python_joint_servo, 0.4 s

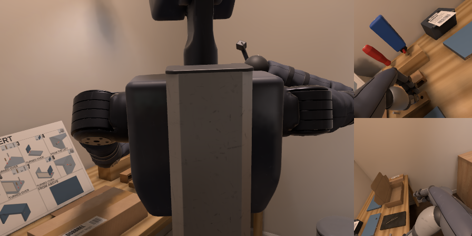R joints 76 49 -59 135 38 -102 142, 529 -161 361, 63 50 -60, 58 -81 -7, 96, tips 15 -12 123, 21 106 124, 4 106 125, -13 107 122, -28 104 102. L joints 56 12 -49 64 9 -99 86, 676 180 74, 0 -3 -100, -56 -83 2, 0, tips 15 -43 124, 24 -56 126, 6 -52 125, -9 -41 59, -21 -41 54. Torso joints 663. Base. Camera -658 48 569, 97 1 -23, 0 -100 -4
right.servo_j([1.335, 0.861, -1.027, 2.363, 0.663, -1.773, 2.477])
right.gripper.move(0.096)
right.move_thumb(0.015, -0.012, 0.123)
right.move_index(0.021, 0.106, 0.124)
right.move_middle(0.004, 0.106, 0.125)
right.move_ring(-0.013, 0.107, 0.122)
right.move_little(-0.028, 0.104, 0.102)
left.servo_j([0.974, 0.201, -0.850, 1.124, 0.153, -1.722, 1.502])
left.gripper.move(0.000)
left.move_thumb(0.015, -0.043, 0.124)
left.move_index(0.024, -0.056, 0.126)
left.move_middle(0.006, -0.052, 0.125)
left.move_ring(-0.009, -0.041, 0.059)
left.move_little(-0.021, -0.041, 0.054)
torso.move(0.663)
base.move(0.000, 0.000, 0.000)

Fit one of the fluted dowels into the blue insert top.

right.servo_j([1.336, 0.860, -1.026, 2.363, 0.664, -1.775, 2.477])
left.servo_j([1.011, 0.305, -0.634, 1.347, 0.407, -1.731, 1.375])
left.move_thumb(0.015, -0.048, 0.123)
left.move_index(0.023, -0.052, 0.124)
left.move_middle(0.006, -0.051, 0.124)
left.move_ring(-0.010, -0.041, 0.059)
left.move_little(-0.021, -0.040, 0.054)
